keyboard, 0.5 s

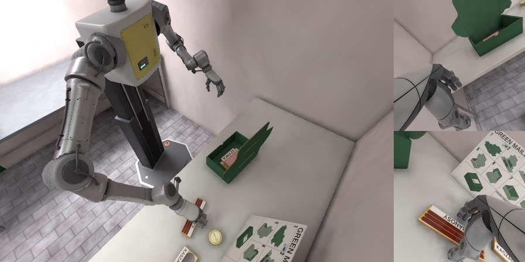R -55 903 229, 1 100 -1, 89 -1 -45, 75, tips 11 6 134, 25 97 136, 6 97 135, -12 97 131. L 77 761 961, 0 100 0, -80 0 60, 69, tips 12 -8 134, 25 -93 135, 7 -94 136, -11 -94 131. Base. Camera 1723, -4 77 64, 100 5 0

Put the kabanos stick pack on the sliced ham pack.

R> f4 x11 thumb 1 7 0 index 0 -6 -1 middle 0 -7 0 ring 0 -7 0
